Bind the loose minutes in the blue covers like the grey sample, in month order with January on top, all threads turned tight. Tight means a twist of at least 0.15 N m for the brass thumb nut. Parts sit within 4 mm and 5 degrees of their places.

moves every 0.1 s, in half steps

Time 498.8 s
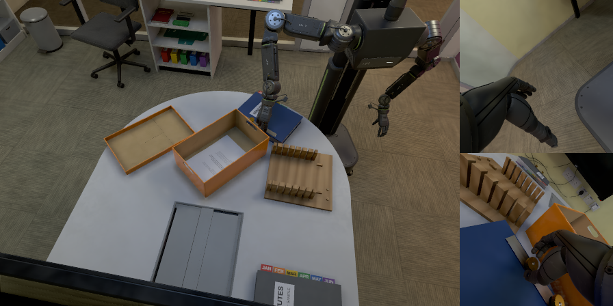C555 R550774483500600500472500404032t513517604i520561605m505561605r492534556l482533550e556680560 L744852544500600500491500600081t513510603i518411604m503410605r489410602l476412586e779744580

R502498499500476500500
hold
R502500499500494500500
hold
hold
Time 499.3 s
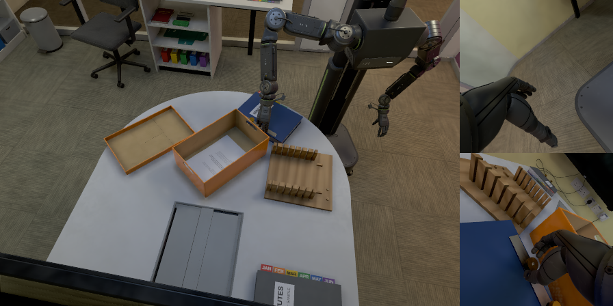C555 R550774482500600500482500402032t513517604i520561605m505561605r492534556l483533550e555677557 L744852544500600500491500600081t513510603i518411604m503410605r489410602l476412586e779744580

hold
R501498504t500503500i500497500m500497500
R501498507t500509500i500492500m500492500
Rt500511500i500489500m500489500
Rt500503500i500499500m500499500
Rt501511497i499499499m500498498r500500498l500500499
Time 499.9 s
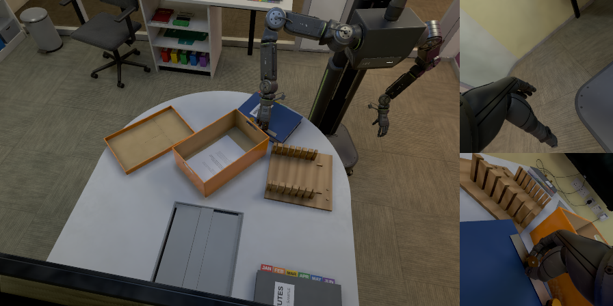C555 R550774483500600500482500402019t513522605i520554605m505554606r492534556l483533550e556677558 L744852544500600500491500600081t513510603i518411604m503410605r489410602l476412586e779744580

Rt502522491i498493496m499493495l500500498
Rt503527488i498489496m499489495r500500497
Ri499489496m500491496l500500498
Rt503527488i498485495m500488495r500500498l501500498
Rr500500498
Rr500500498l500500498
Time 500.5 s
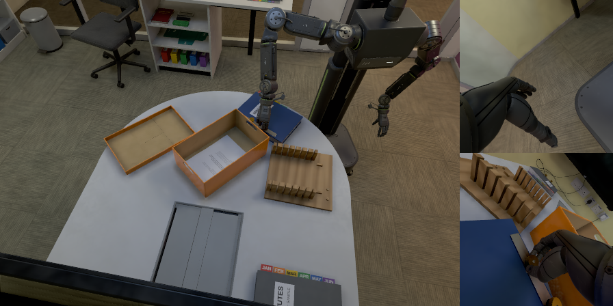C555 R550774484500600500482500402015t513525604i519554604m505553604r492534551l483533546e556677558 L744852544500600500491500600081t513510603i518411604m503410605r489410602l476412586e779744580

R502498499500502500500r500500498l500500498
R502498499500510500500
R502498499500522500500i499486495m500489495r499500498l500501498
R502498499500530500500
R500498497500536500500t502525489i499488496m500490496r500501498
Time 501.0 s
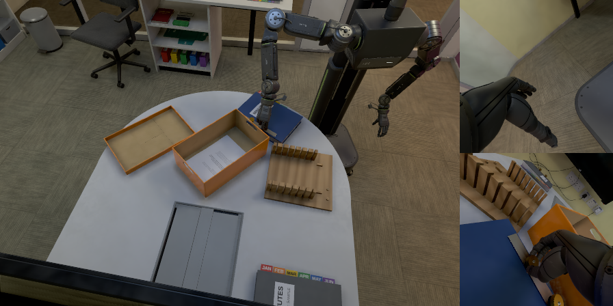C555 R550774484500600500472500404015t512525604i521553604m505553604r491534549l482534543e556679560 L744852544500600500491500600081t513510603i518411604m503410605r489410602l476412586e779744580

R500498497500536500500t504528487i498487495m500489495l500501499
R500498497500538500500r500501499
R499498498500538500500r500501499
R499498498500538500500t507528488i497488496
R499498498500538500500
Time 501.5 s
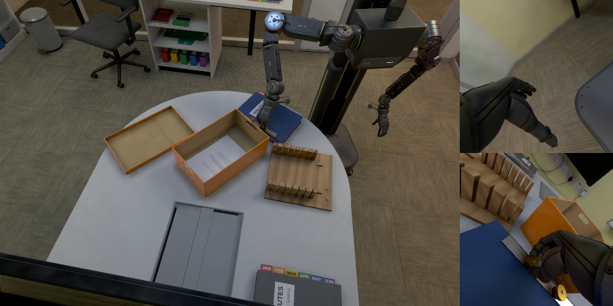C555 R550774484500600500449500414014t509526603i521552604m506553604r492535547l482535543e556684563 L744852544500600500491500600081t513510603i518411604m503410605r489410602l476412586e779744580

R499498498500538500500
R499498498500538500500t510528487m499488495r499501500
R499498498498538501500e498520494
R500498500501538502500
R500498500501536502500t513528487
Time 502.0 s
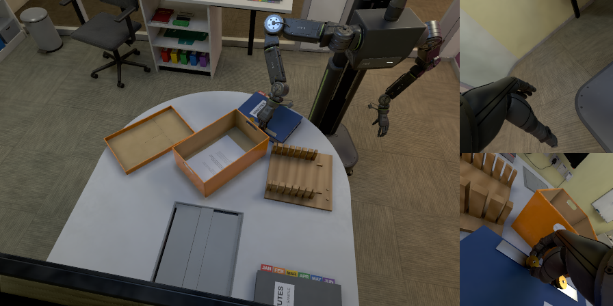C555 R550774483500600500430500429014t506526603i520552604m506553604r491536547l482535543e556688563 L744852544500600500491500600081t513510603i518411604m503410605r489410602l476412586e779745580

R498498501501530502500
R500498500500524500500t515528487m498487494
R498498501500518500500
R500498500500516500500t516528487i497488496
R499498498500514500500
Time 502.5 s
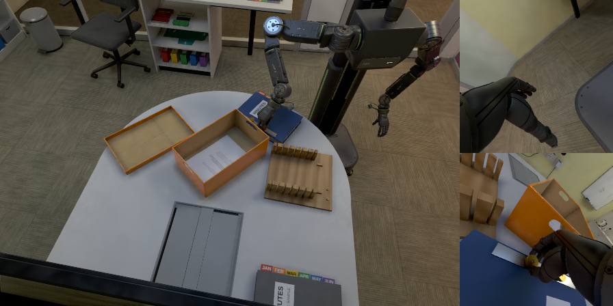C555 R550774484500600500420500439013t508526603i520553605m504552604r491536547l482535543e555689561 L744852544500600500491500600081t513510603i518411604m503410605r489410602l476412586e779745580

R500498497500514500500
R500498497500514500500t516528486i497486494m500490495
R500498497500514500500
R500498497500514500500
R500498497500514500500
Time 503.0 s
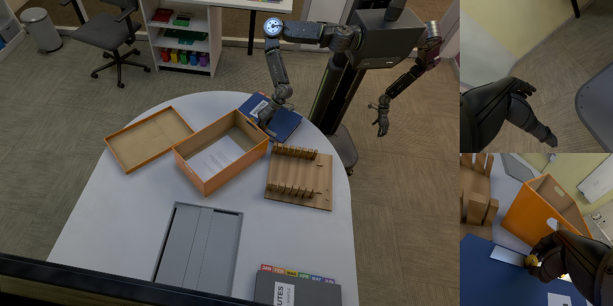C555 R550774484500600500416500447013t509526603i520553605m504551604r491536547l482535543e555690559 L744852544500600500491500600081t513510603i518411604m503410605r489410602l476412586e779745580

R500498497500514500500
R502498496501512502500
R500498497501514502500t517529486i497485494m500491496
R502498496500514500500
R500498497500514500500
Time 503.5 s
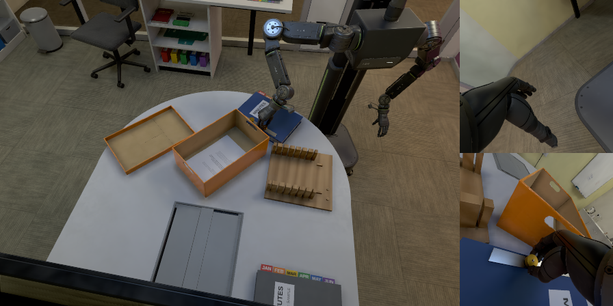C555 R550774484500600500411500454014t510526603i520554605m504551604r491536547l482535543e555690558 L744852544500600500491500600081t513510603i518411604m503410605r489410602l476412586e779745580

R502498496500514500500
R502500499500500500500
hold
hold
hold
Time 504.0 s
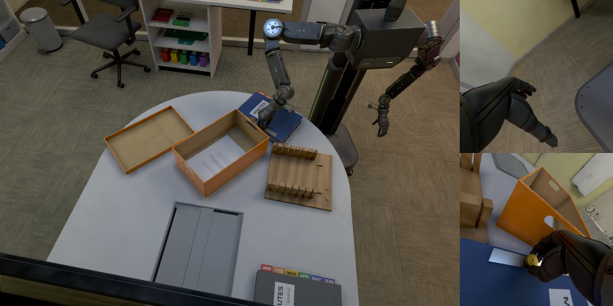C555 R550774484500600500411500454013t510526603i520554605m504551604r491536547l482535543e555690557 L744852544500600500491500600081t513510603i518411604m503410605r489410602l476412586e779745580

hold
R501498494500488500500t516528486i497483493
R501498492500476500500
R501498492500476500500
hold
hold
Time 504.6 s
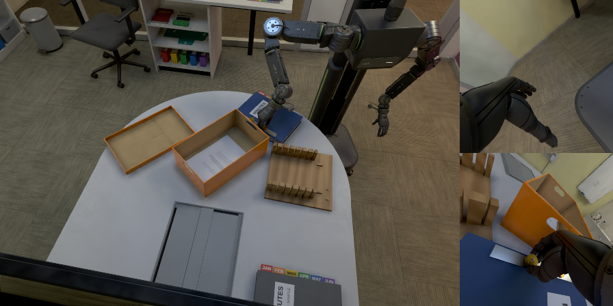C555 R549774484500600500417500445013t512526604i519554605m504550604r491536547l482535543e555690559 L744852544500600500491500600081t513510603i518411604m503410605r489410602l476412586e779745580

hold
hold
hold
R502500499500500500500m500494497
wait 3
R502500499500500500500
hold
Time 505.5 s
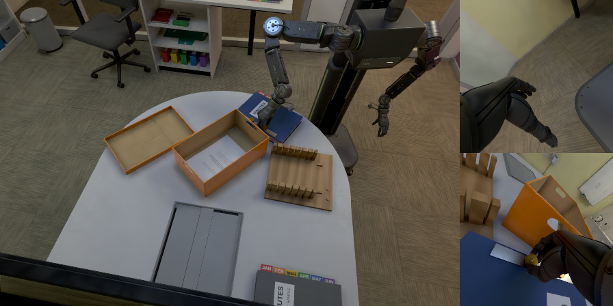C555 R549774484500600500418500443013t512526604i520555605m504550604r491536547l482535543e555689560 L744852544500600500491500600081t513510603i518411604m503410605r489410602l476412586e779745580

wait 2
Rt513527487
Rt507514496i499491498m500497499
Rt500499500i500500501m500501500
Ri500501500
Rt501499500i499502500m500502500
Rt501498500i499502499m500502500
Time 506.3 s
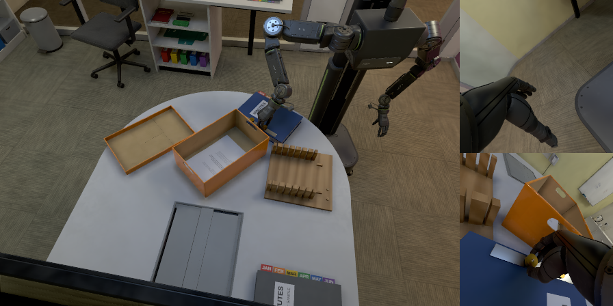C555 R549774484500600500418500443017t511524604i520557605m504551604r491536547l482535543e555689560 L744852544500600500491500600081t513510603i518411604m503410605r489410602l476412586e779745580

Rt502497500i500503500m500504500
Rt502492500i500507500m500509501r500500502l500498502
Ri500505500m501509501r500498505l500498504
Rt500496500i500502500m501506501r500499503l500499503
Ri500499500r501498503l500501504
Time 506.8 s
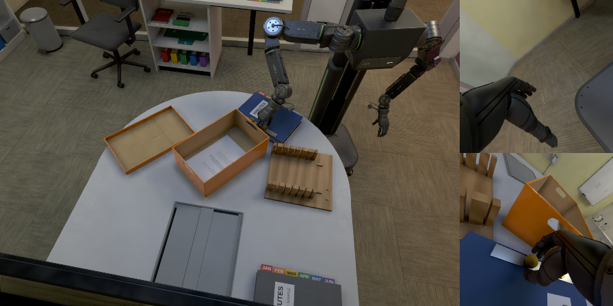C555 R550774484500600500417500444033t513516604i519563605m505561605r491535551l482533546e555689559 L744852544500600500491500600081t513510603i518411604m503410605r489410602l476412586e779745580

R500486500r501498503l501500504
R496466498500496500500
R488460504500488500500r500500502
R474470515500474500500
R462484527500464500500
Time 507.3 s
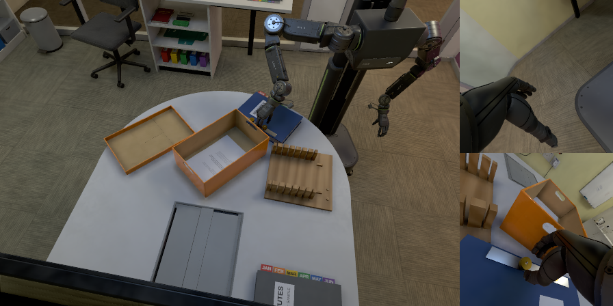C555 R548770484500600500420500439033t513516604i519562605m505562605r492533554l482533550e556688563 L744852544500600500491500600081t513510603i518411604m503410605r489410602l476412586e779745580

R456494534500458500500r500501501
R453496537500456500500
R451498538500454500500
R451500535498456501500
R454504533498458501500
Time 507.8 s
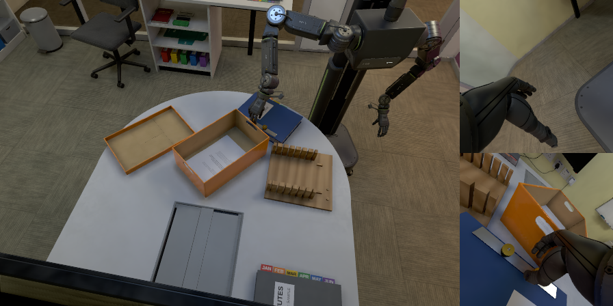C555 R539769491501600501441501419033t513516604i519562605m505562605r492534555l482533550e559680569 L744852544500600500491500600081t513510603i518411604m503410605r489410602l476412586e779745580

R466514524498466501500
R479528516
R491530507
hold
R500510500
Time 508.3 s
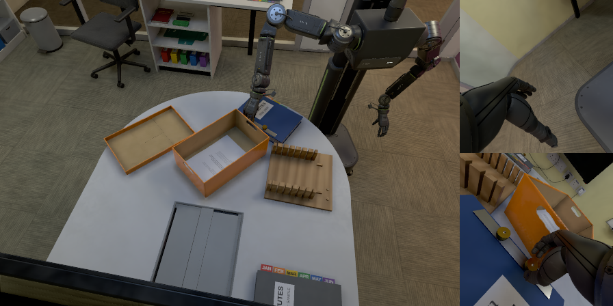C555 R534774494500600500454500411033t513516604i519562605m505562605r492534555l482533550e558678567 L744852544500600500491500600081t513510603i518411604m503410605r489410602l476412586e779745580

hold
hold
hold
R501500504t500502500i500497500m501497500
R501502507t500508500i500492500m501492500
Rt500511500i500489500m500489500
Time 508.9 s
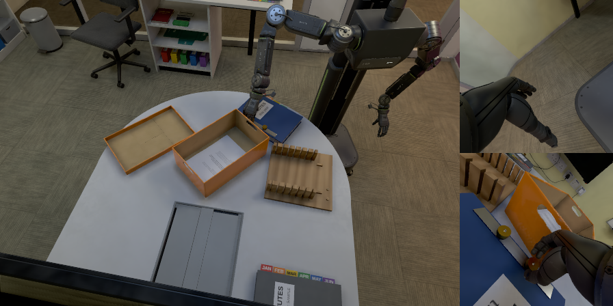C555 R534774495500600500454500411027t513519604i520558605m506558605r492534555l482533550e558679567 L744852544500600500491500600081t513510603i518411604m503410605r489410602l476412586e779745580

Rt500510500i500495500m500495500
Rt500496500i500495500m500495500
Rt500509497i499495498m500496498r499500499
Rt502521492i499489496m499490495r499500497l500500498
Rt503531487i498486494m499487493
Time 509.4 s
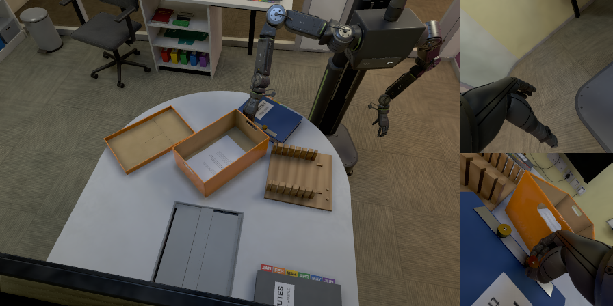C555 R534774495500600500454500411016t513523604i520552605m505551605r491534554l482533549e558679568 L744852544500600500491500600081t513510603i518411604m503410605r489410602l476412586e779745580

hold
Ri497485494m499487494r500500498l501500498
Rt504529488i497484494r500500498
Rr500500498l501500498
R502498499500510500500m501488495r500500498l500500498
R500498500500522500500
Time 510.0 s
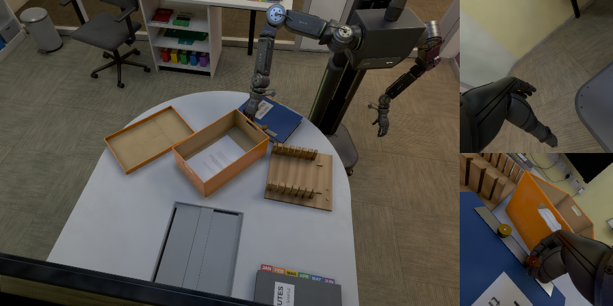C555 R534774495500600500453500412015t512524604i519552605m504550604r492534550l482533546e558679568 L744852544500600500491500600081t513510603i518411604m503410605r489410602l476412586e779745580

R500498500500532500500r500501498l500500498
R502498499500536500500
R502498499500538500500t504528488i499486494m498488494r500501498l500501499
R502498499500538500500t505527489i499487495m498489494l500501499e506538521
R500498500500536500500t507526490r500501499
